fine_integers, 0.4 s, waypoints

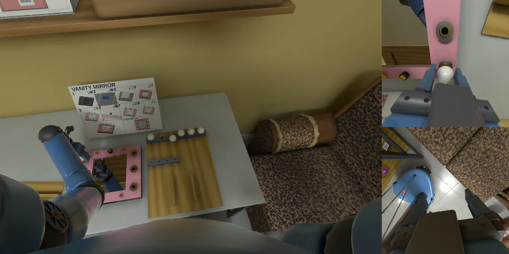R 32 -511 117, 0 0 -100, -40 -92 0, 94. L 416 554 76, 0 -1 -100, -1 100 -1, 48. Base. Camera 100 3 884, 54 3 -84, 5 -100 0
3161,-51093,11675,-30744,6410,45,9400,41576,55399,7625,125,-31404,95,4764,0,0,0

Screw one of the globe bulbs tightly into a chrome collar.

3153,-51127,11680,-30743,6410,44,9400,41595,55439,7705,8775,-30172,104,4164,-40,37,1
